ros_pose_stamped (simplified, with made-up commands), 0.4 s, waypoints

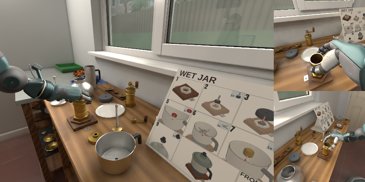R 561 68 901, 45 54 -71, 78 -63 1, 56, tips 15 10 125, 24 81 126, 6 81 125. Base. Camera 398 -480 1152, 62 70 -36, 75 -66 2
pose: {position: {x: 0.5611, y: 0.0685, z: 0.9011}, orientation: {x: -0.835, y: -0.399, z: -0.343, w: 0.160}}
gripper: {position: 0.0556}
thumb: {thumb_x: 0.0152, thumb_y: 0.0104, thumb_z: 0.1247}
index: {index_x: 0.0244, index_y: 0.0811, index_z: 0.1256}
middle: {middle_x: 0.0060, middle_y: 0.0810, middle_z: 0.1253}
base: {forward: 0.0000, left: 0.0000, turn_left: 0.000}

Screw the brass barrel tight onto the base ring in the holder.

pose: {position: {x: 0.5620, y: 0.0695, z: 0.8985}, orientation: {x: -0.847, y: -0.435, z: -0.260, w: 0.158}}
gripper: {position: 0.0779}
thumb: {thumb_x: 0.0153, thumb_y: -0.0002, thumb_z: 0.1247}
index: {index_x: 0.0242, index_y: 0.0936, index_z: 0.1256}
middle: {middle_x: 0.0061, middle_y: 0.0938, middle_z: 0.1252}
base: {forward: 0.0001, left: 0.0000, turn_left: 0.000}
